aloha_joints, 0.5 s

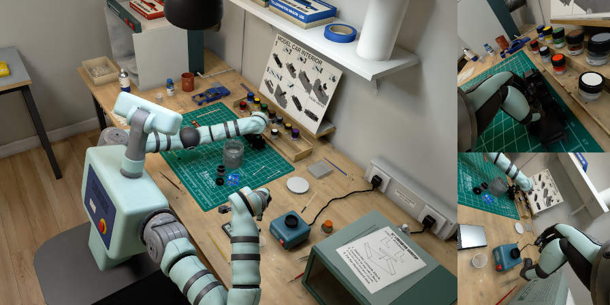R joints 2 88 62 138 127 -93 43, 398 -303 1024, 28 -6 -96, 81 55 21, 20, tips 14 17 91, 14 62 91, 5 36 62. L joints 90 16 -22 40 40 -124 157, 759 193 820, 34 -2 -94, -1 -100 2, 5, tips 15 -26 91, 15 -52 92, 6 -36 61. Torso joints 112. Base. Camera -123 -836 1889, 44 61 -66, 83 -56 3
[1.565, 0.274, -0.382, 0.702, 0.692, -2.173, 2.742, 0.07, 0.015, -0.026, 0.091, 0.015, -0.052, 0.092, 0.006, -0.036, 0.061, 0.032, 1.542, 1.088, 2.403, 2.208, -1.617, 0.755, 0.25, 0.014, 0.017, 0.091, 0.014, 0.062, 0.091, 0.005, 0.036, 0.062, 0.112, 0.000, 0.000, 0.000]

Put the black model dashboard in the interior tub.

[1.575, 0.265, -0.389, 0.676, 0.685, -2.154, 2.740, 0.00, 0.015, -0.033, 0.090, 0.016, -0.042, 0.091, 0.006, -0.036, 0.062, 0.033, 1.543, 1.088, 2.403, 2.208, -1.617, 0.755, 0.25, 0.014, 0.016, 0.091, 0.014, 0.063, 0.092, 0.005, 0.036, 0.062, 0.112, 0.000, 0.000, 0.000]
